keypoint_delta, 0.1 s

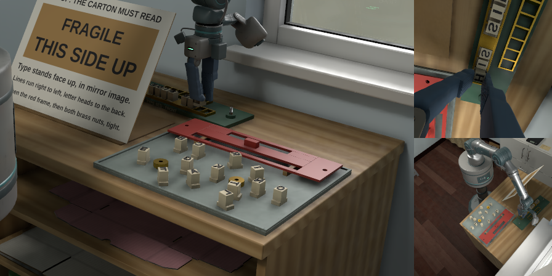R 26 523 1564, 1 100 0, 65 -1 76, 19. Base. Camera 576, 2 37 93, 100 -6 0

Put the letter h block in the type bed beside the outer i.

R500503500503500503496500496 B500500500
